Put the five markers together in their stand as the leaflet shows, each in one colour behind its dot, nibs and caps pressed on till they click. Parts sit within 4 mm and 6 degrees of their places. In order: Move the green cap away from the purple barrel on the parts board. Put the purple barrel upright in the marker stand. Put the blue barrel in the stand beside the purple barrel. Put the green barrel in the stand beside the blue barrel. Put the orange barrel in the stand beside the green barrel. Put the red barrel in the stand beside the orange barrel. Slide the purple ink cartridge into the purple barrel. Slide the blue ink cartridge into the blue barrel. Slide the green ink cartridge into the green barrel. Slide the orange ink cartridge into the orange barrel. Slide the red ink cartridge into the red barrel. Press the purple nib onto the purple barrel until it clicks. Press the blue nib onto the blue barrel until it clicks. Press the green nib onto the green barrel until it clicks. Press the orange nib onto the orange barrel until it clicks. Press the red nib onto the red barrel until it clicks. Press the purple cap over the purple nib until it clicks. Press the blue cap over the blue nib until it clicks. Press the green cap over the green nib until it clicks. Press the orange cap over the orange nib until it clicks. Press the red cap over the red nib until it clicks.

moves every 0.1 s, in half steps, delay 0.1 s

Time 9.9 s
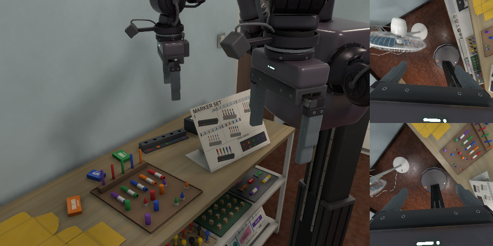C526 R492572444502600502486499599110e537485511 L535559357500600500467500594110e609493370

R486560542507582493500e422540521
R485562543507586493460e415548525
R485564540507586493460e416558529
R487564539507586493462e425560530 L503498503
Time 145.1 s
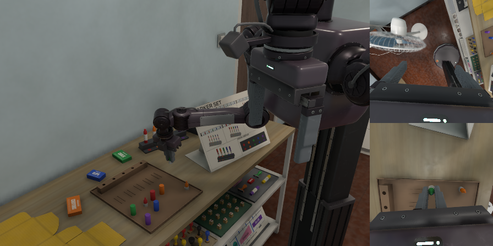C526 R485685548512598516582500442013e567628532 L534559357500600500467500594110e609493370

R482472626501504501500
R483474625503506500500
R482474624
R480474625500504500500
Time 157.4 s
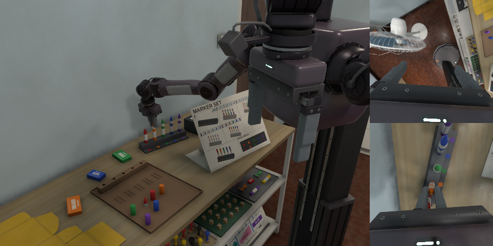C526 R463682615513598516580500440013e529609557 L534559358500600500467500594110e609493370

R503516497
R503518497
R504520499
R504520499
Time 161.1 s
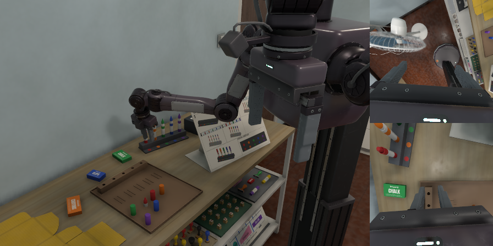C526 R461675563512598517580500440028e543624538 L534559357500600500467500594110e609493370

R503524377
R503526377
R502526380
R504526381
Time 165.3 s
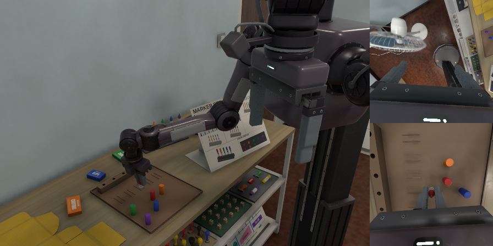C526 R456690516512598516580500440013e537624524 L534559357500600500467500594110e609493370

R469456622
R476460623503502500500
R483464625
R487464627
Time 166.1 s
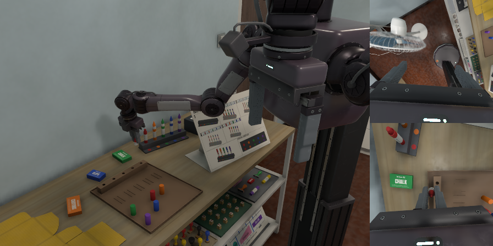C526 R447674571513598517580500440013e528616541 L534559357500600500467500594110e609493370

R514478627500502500500
R520486622
R522494612
R518512578501500501500
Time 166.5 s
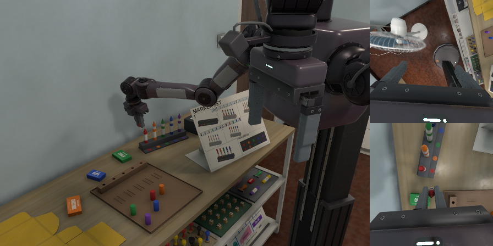C526 R451671599514598516579499439013e524609551 L534559358500600500467500594110e609493370

R512522540e492480524
R508516515
hold
hold
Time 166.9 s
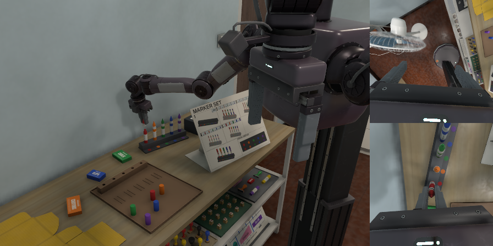C526 R452674608513598517579500439013e523606554 L534559358500600500467500594110e609493370

hold
R503498497
hold
R503498497
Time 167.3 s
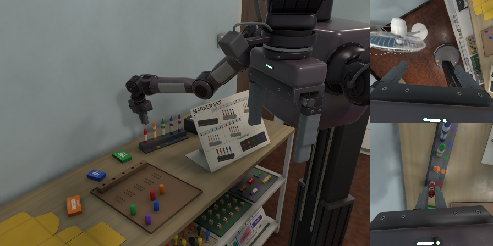C526 R452674608513598517579500439013e524607554 L534559357500600500467500594110e609493370

hold
R504496496
hold
R503498497
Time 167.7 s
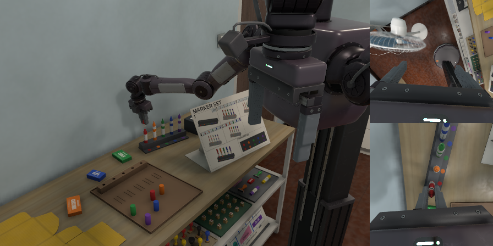C526 R452674607513598517579500439013e524607554 L534559358500600500467500594110e609493370

hold
R503500500
R504506502
R504512502
R504520502
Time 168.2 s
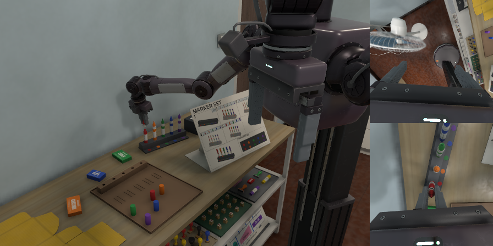C526 R453676608513598517579500439013e523606554 L534559358500600500467500594110e609493370

R503522500
R504522499
R503518497
R503514497
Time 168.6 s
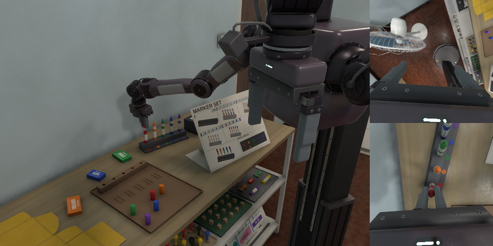C526 R453681608513598517579500439013e522605554 L534559358500600500467500594110e609493370

R503510497
R506514497
R504518499
R504520499
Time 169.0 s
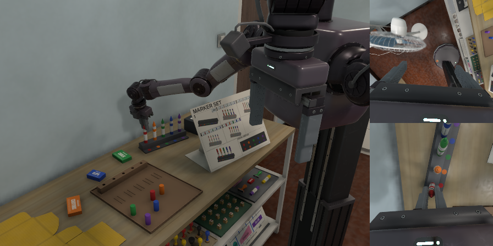C526 R453682608512598517579501439013e520604555 L535559357500600500467500594110e609493370

R504520499
R506522497
R506522497
hold
hold
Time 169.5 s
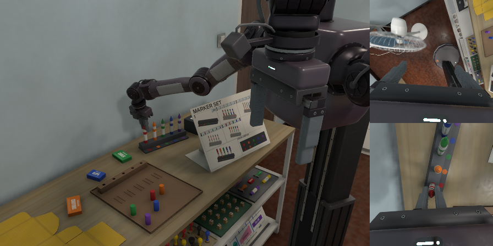C526 R452682608512598517579501439014e520603555 L535559357500600500467500594110e609493370

R504494502
R506488500
R506490500
hold
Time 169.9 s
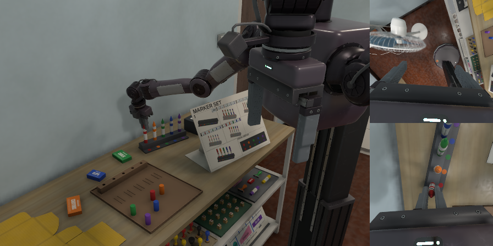C526 R452682608513598516579500439013e521605554 L534559358500600500467500594110e609493370

hold
hold
hold
hold
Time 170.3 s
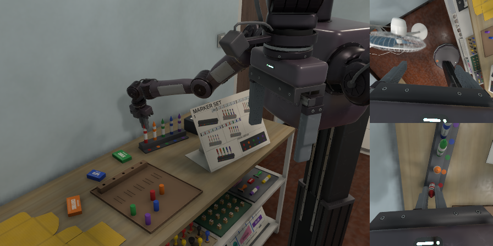C526 R453681608512598517579500439013e522605554 L534559357500600500467500594110e609493370

R501502499
R501506499500500500515
R504504499
hold
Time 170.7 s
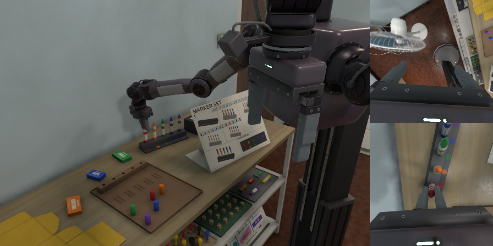C526 R453682608513598517579500439013e521605554 L534559358500600500467500594110e609493370

hold
hold
hold
R501492499
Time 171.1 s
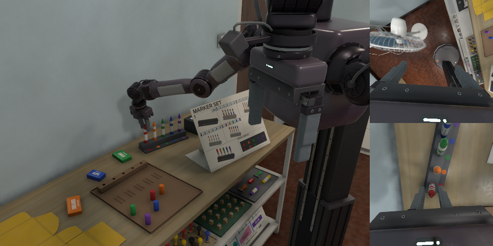C526 R453682608513598517579500439028e522605554 L534559358500600500467500594110e609493370

R501470499
R503448492
R504442459500498500500
R503450425500496500504
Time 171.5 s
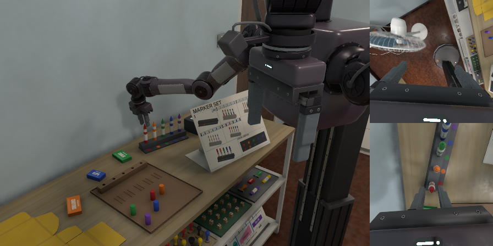C526 R453675607512598517579500439028e524607554 L534559358500600500467500594110e609493370

R502474394501494499500
R501496375501494499500
R504508370499492499500
R506512371499492499500
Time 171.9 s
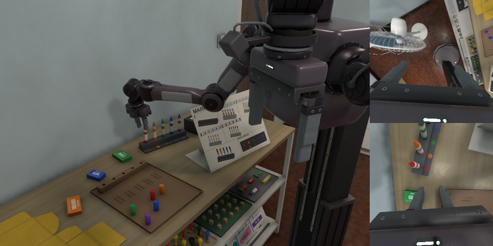C526 R453671579512598518583500444032e533618543 L534559357500600500467500594110e609493370

R509516372500494500500
R511516372500494500500
R510516373500492500500
R511518375499492499500
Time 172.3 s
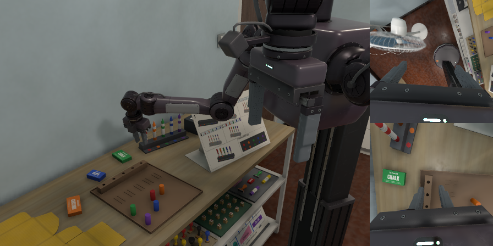C526 R454675551511598519586501448032e539623535 L534559357500600500467500594110e609493370

R514520375499494499500
R515522376500494500500
R517522378500492500500
R518522376500492500500
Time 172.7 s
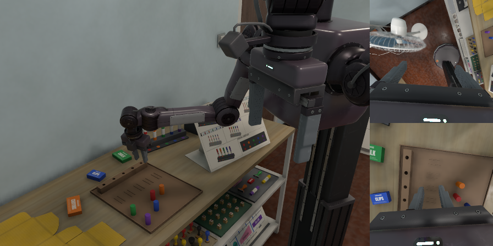C526 R457679527511597520588500452032e540625530 L534559357500600500467500594110e609493370

R520524378500494500500
R522526378497494500500
R524526380497492500500
R524526380500492500500
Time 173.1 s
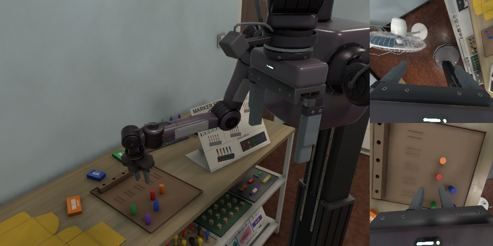C526 R462686496510597520591500458032e539625520 L534559357500600500467500594110e609493370

R523528385500494500500
R524530398500494500500
R518532430
R512532462
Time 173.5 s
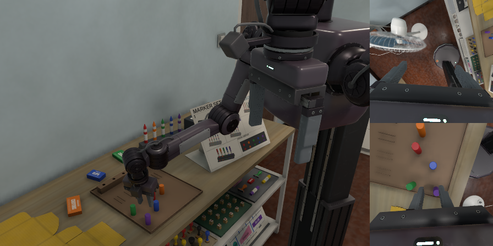C526 R466692474509597522592500462032e536624510 L534559357500600500467500594110e609493370

R505518488
R501506499
hold
R503498503
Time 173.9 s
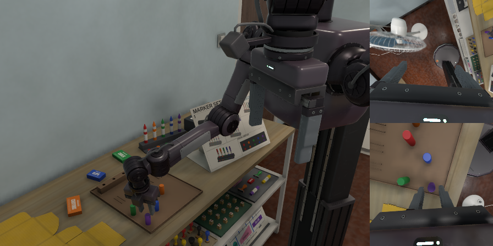C526 R466695472509597521592500462032e536623508 L534559357500600500467500594110e609493370

hold
R503502503499498501500
R501514504
R501526504
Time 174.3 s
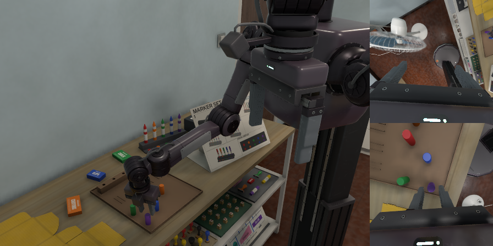C526 R467697472508597521593500462032e536623508 L534559357500600500467500594110e609493370

R503534503
R501534501
R501526501
R501514501499500501467
